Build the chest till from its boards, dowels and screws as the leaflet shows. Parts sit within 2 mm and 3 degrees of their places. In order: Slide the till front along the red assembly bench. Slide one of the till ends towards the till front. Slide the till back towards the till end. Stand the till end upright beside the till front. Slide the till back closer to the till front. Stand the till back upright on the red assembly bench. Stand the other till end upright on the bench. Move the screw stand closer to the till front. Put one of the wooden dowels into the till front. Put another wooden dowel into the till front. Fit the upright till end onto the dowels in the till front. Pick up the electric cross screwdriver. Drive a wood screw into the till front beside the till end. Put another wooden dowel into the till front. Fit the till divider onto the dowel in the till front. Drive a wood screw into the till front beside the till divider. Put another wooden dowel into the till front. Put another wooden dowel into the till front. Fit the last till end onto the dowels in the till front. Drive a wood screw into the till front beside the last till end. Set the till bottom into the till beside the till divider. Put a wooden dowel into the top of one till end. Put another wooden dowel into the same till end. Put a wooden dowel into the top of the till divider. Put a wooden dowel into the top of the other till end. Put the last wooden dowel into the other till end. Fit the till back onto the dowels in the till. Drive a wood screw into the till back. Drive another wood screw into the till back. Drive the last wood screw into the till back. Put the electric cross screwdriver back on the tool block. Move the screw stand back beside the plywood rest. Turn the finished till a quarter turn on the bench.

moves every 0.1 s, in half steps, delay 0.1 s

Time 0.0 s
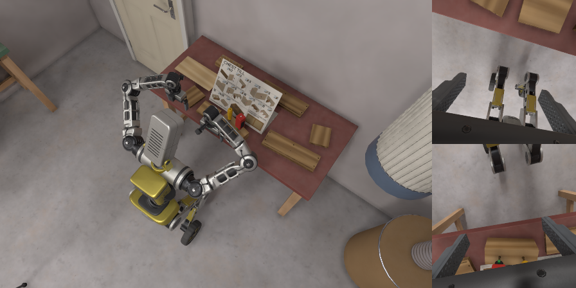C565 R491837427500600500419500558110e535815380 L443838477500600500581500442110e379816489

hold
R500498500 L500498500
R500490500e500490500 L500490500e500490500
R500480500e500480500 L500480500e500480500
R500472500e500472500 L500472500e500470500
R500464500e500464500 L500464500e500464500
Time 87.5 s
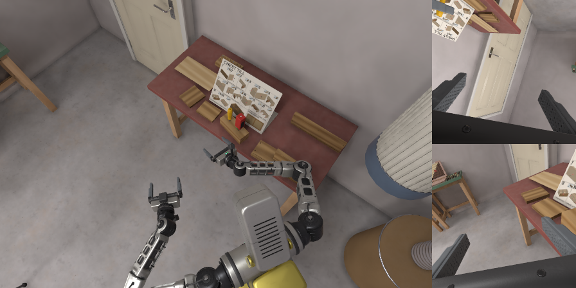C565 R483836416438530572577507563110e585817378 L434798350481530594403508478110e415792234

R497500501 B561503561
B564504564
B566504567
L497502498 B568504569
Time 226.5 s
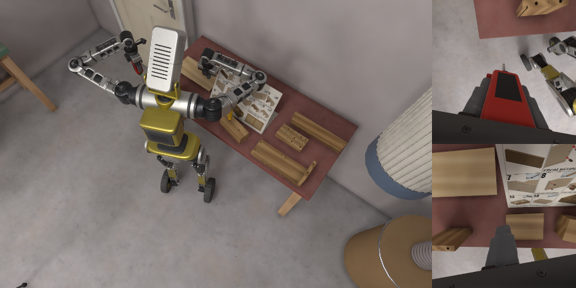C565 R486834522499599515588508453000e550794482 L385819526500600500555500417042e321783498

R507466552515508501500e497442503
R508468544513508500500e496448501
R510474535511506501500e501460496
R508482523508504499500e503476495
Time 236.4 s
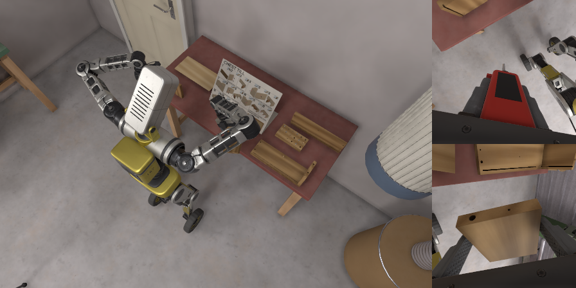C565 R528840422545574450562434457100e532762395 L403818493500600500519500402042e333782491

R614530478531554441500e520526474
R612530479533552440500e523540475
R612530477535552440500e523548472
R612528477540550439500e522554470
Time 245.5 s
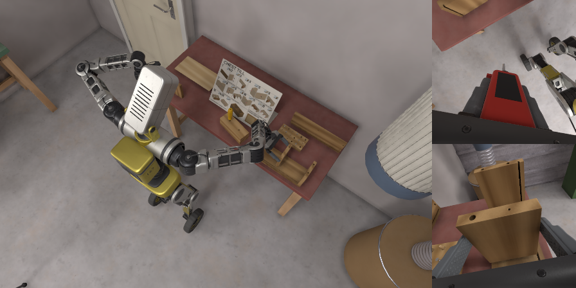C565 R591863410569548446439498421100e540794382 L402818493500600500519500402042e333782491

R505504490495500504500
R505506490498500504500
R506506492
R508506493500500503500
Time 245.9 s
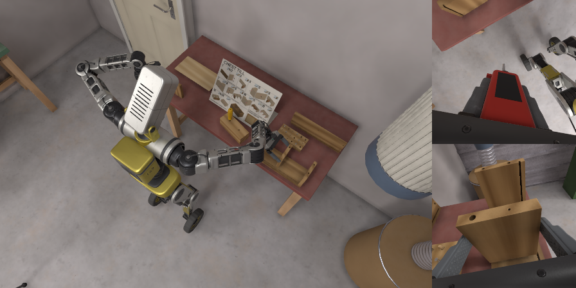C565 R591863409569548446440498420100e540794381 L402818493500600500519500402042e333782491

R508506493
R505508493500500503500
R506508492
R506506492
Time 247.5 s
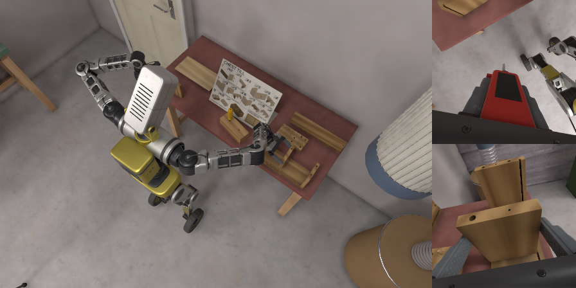C565 R594864407570549448441499419100e541794379 L402819493500600500519500402042e333782491

R506506492
hold
R506508492
R508508491498500504500
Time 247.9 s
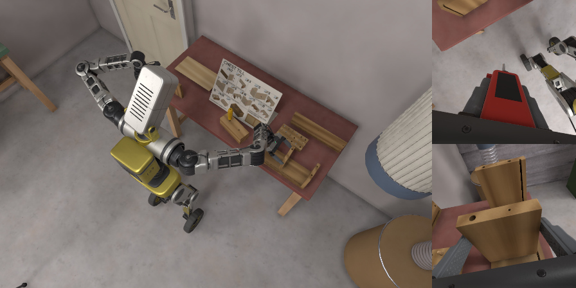C565 R595864406570549448441499419100e541794379 L402818493500600500519500402042e333782491

hold
R505508493
R506508492500500503500
R508508491
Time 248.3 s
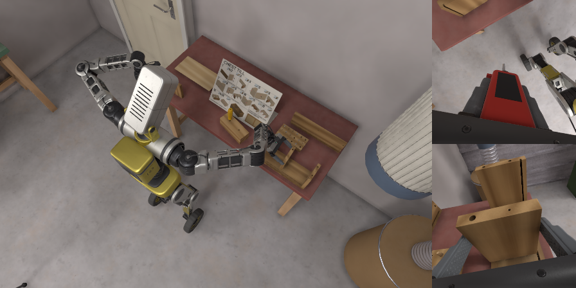C565 R595864406571549449442499419100e541794378 L402819493500600500519500402042e333782491

R509506492498500501500
hold
R505508493
R506506492497500503500
R508506491
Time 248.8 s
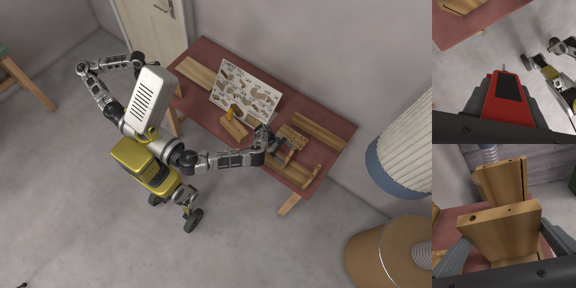C565 R596864405571549449442499419100e541794377 L402819493500600500519500402042e333782491

R508508491497500503500
R505508493498500504500
R506506492498500504500
hold
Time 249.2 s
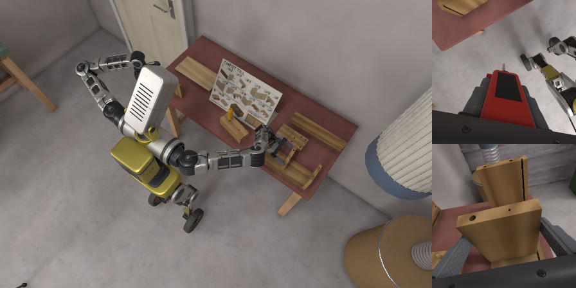C565 R597864405571549450443499418100e541794377 L402818493500600500519500402042e333782491

R508508491
R508508493498500501500
R508506493
R506506492
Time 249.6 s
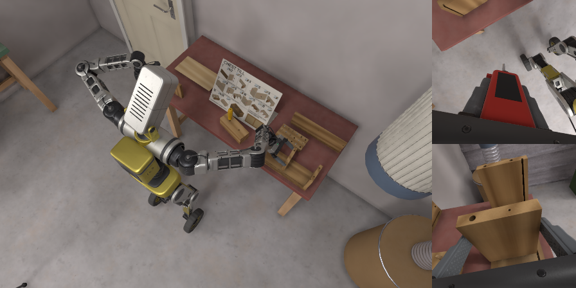C565 R598864404572549450443499418100e541794376 L402818493500600500519500402042e333782491

R506508492500500503500
R506508492
R505508493498500504500
R508506493
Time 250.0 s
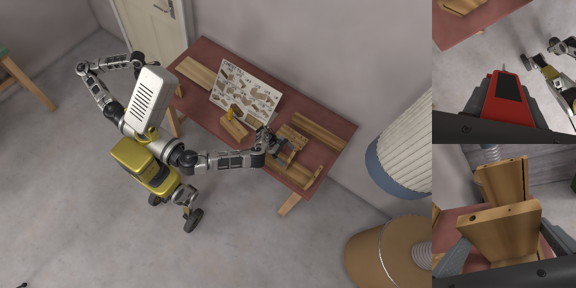C565 R598864404572549451444500417100e541794376 L402818493500600500519500402042e333782491

R508508491
R506508492
R505508493
hold
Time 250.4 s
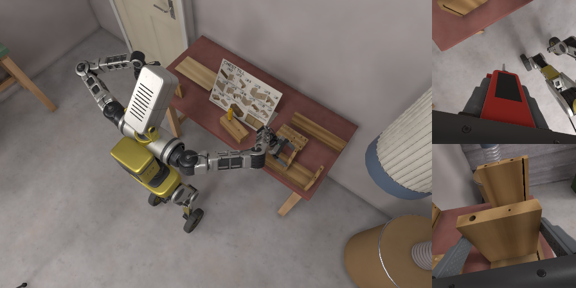C565 R599864403572549451444499417100e541794375 L402818493500600500519500402042e333782491

R506506492
R509508492498498501500
hold
R503508495498500504500
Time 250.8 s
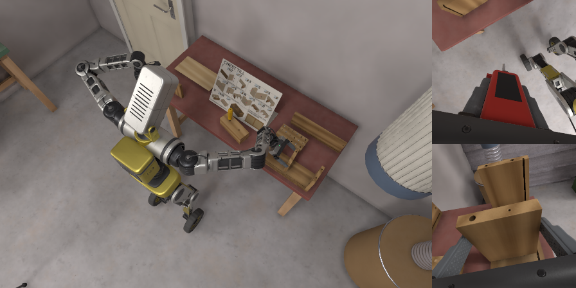C565 R600864403572549452445500417100e541794375 L402818493500600500519500402042e333782491

R505508493
R506508492
R508508491
R509506492
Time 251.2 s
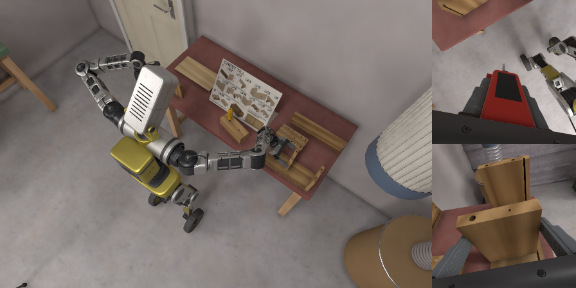C565 R600864402572549452445499417100e541794374 L402819493500600500519500402042e333782491

R508506493498500504500
R505508493
R506506492498500501500
R506506492
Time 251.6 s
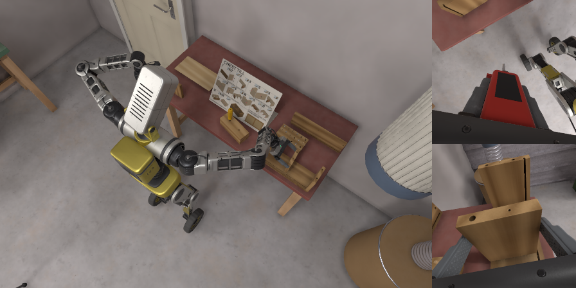C565 R601864402572550452445499416100e541794374 L402819493500600500519500402042e333782491

R508508493
R506508495
R508508493500500503500
R509508492
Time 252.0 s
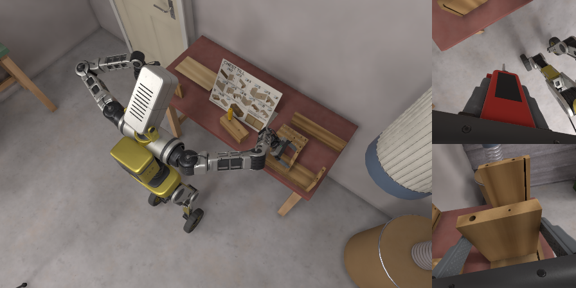C565 R602864401573550452445499416100e542794373 L402819493500600500519500402042e333782491

R509508492498500504500
hold
R506506492497500503500
hold
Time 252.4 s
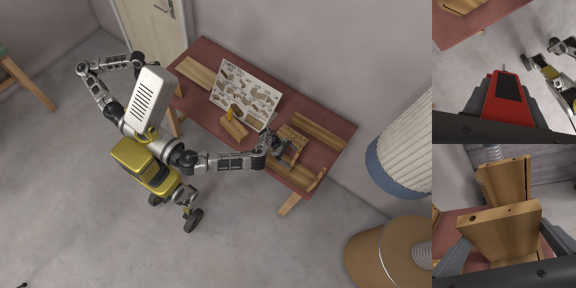C565 R603864401573550453446499416100e542794373 L402819493500600500519500402042e333782491

R506506492
hold
hold
R503510495498506501500
R502512493497510500500
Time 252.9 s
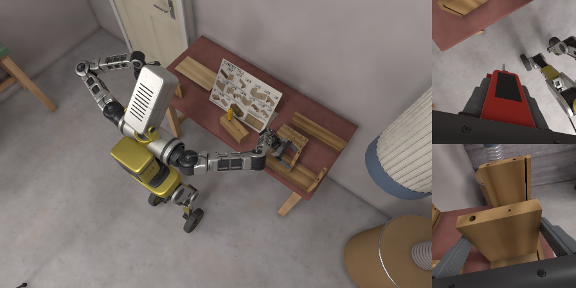C565 R603864401573550453446499416100e542794372 L402818493500600500519500402042e333782491

R502514493496514498500
R501514492497516500500
R501512492498512501500
R502512490497506503514
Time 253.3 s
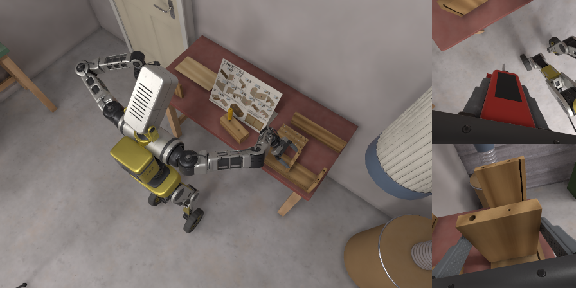C565 R603864401570548446439500421100e541796377 L402819493500600500519500402042e333782491

R504510489
hold
R501500502500502500500
R498498504501502502500
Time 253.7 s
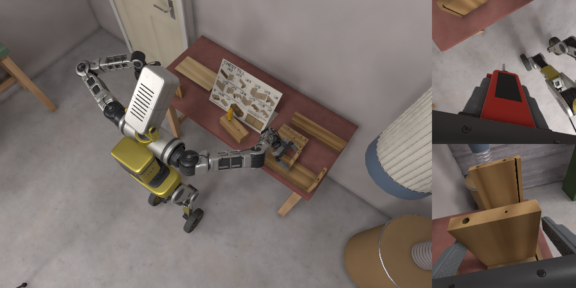C565 R603866399568548444437498422110e541796377 L403818492500600500519500402042e333782491

R498502501507500508500
R502506499514500517500
R503512497526500530500
R502518499534500542500
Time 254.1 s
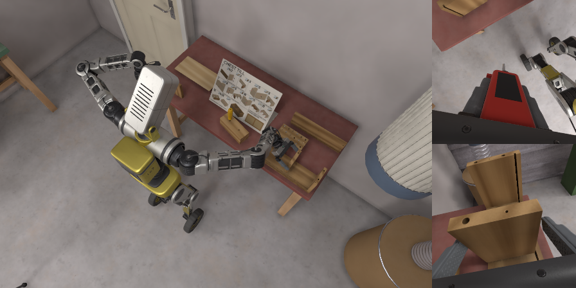C565 R603867399562558448437498423110e542794372 L403818493500600500519500402042e333782491

R502522499537500545500
R500522500538502547500
R500520500539502548500
R498518501541500547500
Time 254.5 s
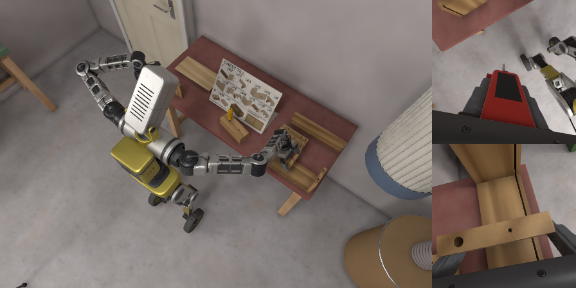C565 R603871399535588468437498423110e542794365 L403818493500600500519500402042e333782491

R497514500538500544500
R497510500534500542500
R498514501525500532500
R500518503516500518500
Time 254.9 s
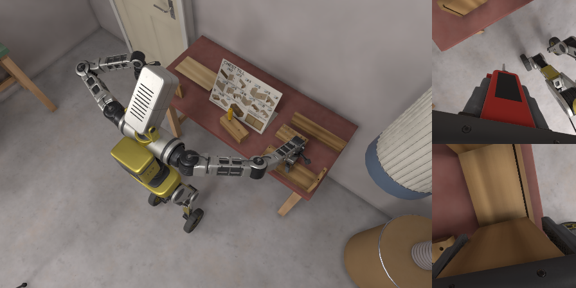C565 R603874399504600494437498423110e541799368 L403818493500600500519500402042e333782491

R497522500
R499532496
R500538494497500503500
R500540494
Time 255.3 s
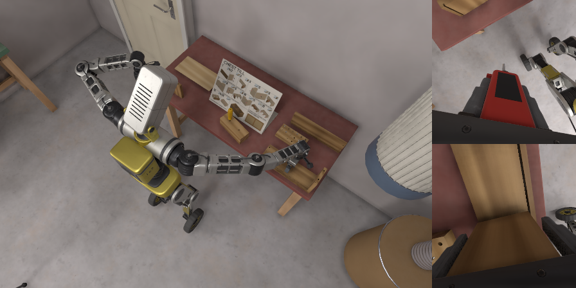C565 R603875400500600501437500422110e541801370 L402818493500600500519500402042e333782491

R500540494
R502540493
R502540493
hold
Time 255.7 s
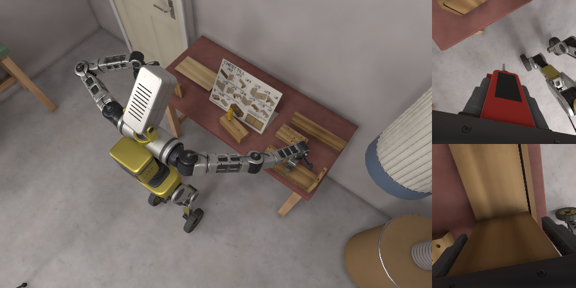C565 R603877400499600501437500422110e540802373 L401819492500600500519500402042e333782491

R500538494
hold
hold
R500528494
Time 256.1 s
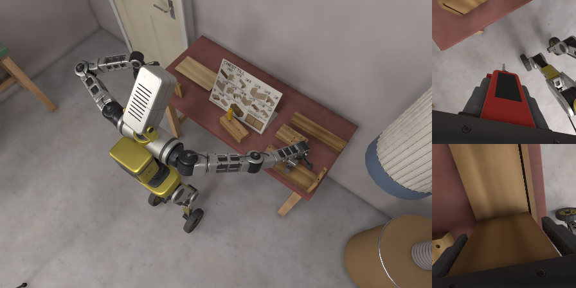C565 R603877400500600500437500422110e540802374 L401819492500600500519500402042e333782491

R502514496
R502484496
R500450497e508460472
R497410500
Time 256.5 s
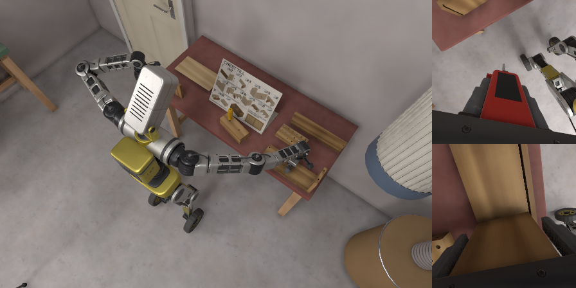C565 R603874400499600499437499422110e541798369 L403819493500600500519500402042e333782491

R494396500
R497414500
R502442499
R503470500
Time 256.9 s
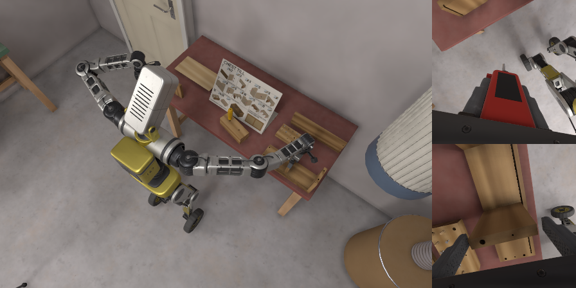C565 R603854400499600499437499422110e542789363 L403818493500600500519500402042e333782491

hold
hold
hold
hold
hold
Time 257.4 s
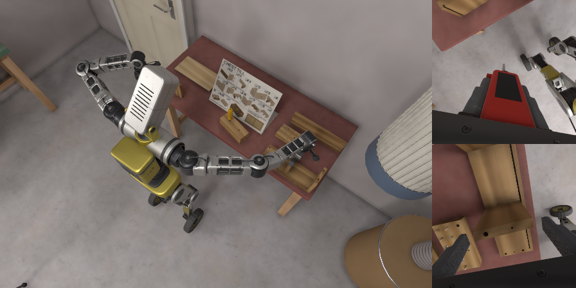C565 R603852400499600499437498422110e542789363 L403818493500600500519500402042e333782491

R500502500
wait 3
R487488503
R470474505
R441472506
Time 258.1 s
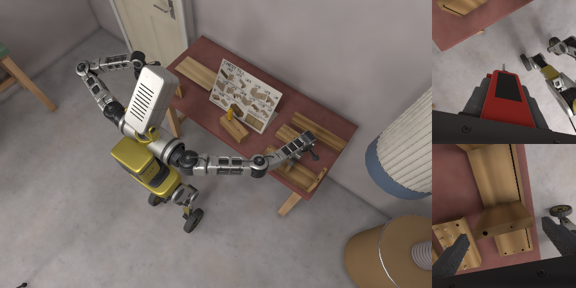C565 R601850400499600499437498422110e542787359 L403818493500600500519500402042e333782491

R417478508
R397486510
R381492513
R376498513
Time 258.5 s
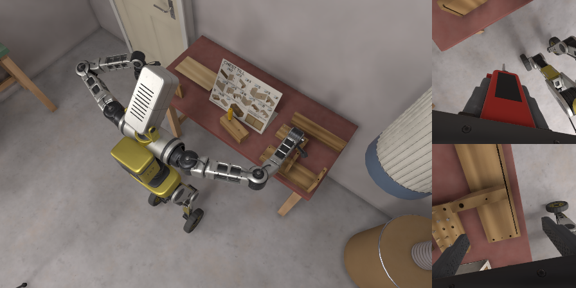C565 R585846402499600499437499422110e539786347 L403818493500600500519500402042e333782491

R374500511
R375502508
R375504508
R373504510
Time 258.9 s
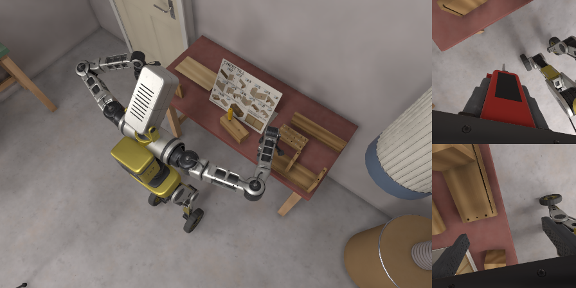C565 R554846405500600499437499422110e535787335 L403818493500600500519500402042e333782491

R373502512
R377500511e505492512 Le502500499
R386500512
R411500511
